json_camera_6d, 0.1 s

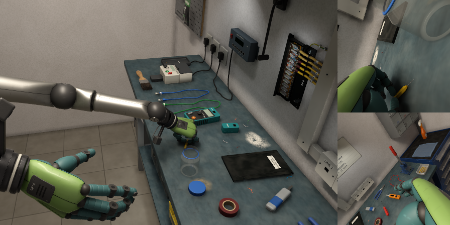R -107 108 540, 58 -3 81, 69 55 -47, 96, tips 15 -12 123, 21 106 124, 4 106 125, -13 107 122, -28 104 102. L 79 119 1240, 13 52 84, -98 -7 20, 0, tips 18 -35 106, 19 -53 108, 6 -44 65, -9 -41 58, -21 -40 53. Camera 784, 3 -83 -55
{"right": {"position": [-0.107, 0.108, 0.540], "rotation": [0.428, -0.837, -0.341, 0.693, 0.546, -0.472], "gripper": 0.096, "thumb": [0.015, -0.012, 0.123], "index": [0.021, 0.106, 0.124], "middle": [0.004, 0.106, 0.125], "ring": [-0.013, 0.107, 0.122], "little": [-0.028, 0.104, 0.102]}, "left": {"position": [0.079, 0.119, 1.240], "rotation": [-0.166, 0.851, -0.497, -0.977, -0.074, 0.200], "gripper": 0.000, "thumb": [0.018, -0.035, 0.106], "index": [0.019, -0.053, 0.108], "middle": [0.006, -0.044, 0.065], "ring": [-0.009, -0.041, 0.058], "little": [-0.021, -0.040, 0.053]}}

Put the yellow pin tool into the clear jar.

{"right": {"position": [-0.107, 0.108, 0.540], "rotation": [0.428, -0.837, -0.341, 0.692, 0.546, -0.472], "gripper": 0.096, "thumb": [0.015, -0.012, 0.123], "index": [0.021, 0.106, 0.124], "middle": [0.004, 0.106, 0.125], "ring": [-0.013, 0.107, 0.122], "little": [-0.028, 0.104, 0.102]}, "left": {"position": [0.066, 0.117, 1.243], "rotation": [-0.046, 0.839, -0.542, -0.997, -0.006, 0.076], "gripper": 0.001, "thumb": [0.018, -0.038, 0.104], "index": [0.020, -0.048, 0.106], "middle": [0.006, -0.045, 0.065], "ring": [-0.010, -0.043, 0.057], "little": [-0.021, -0.041, 0.052]}}
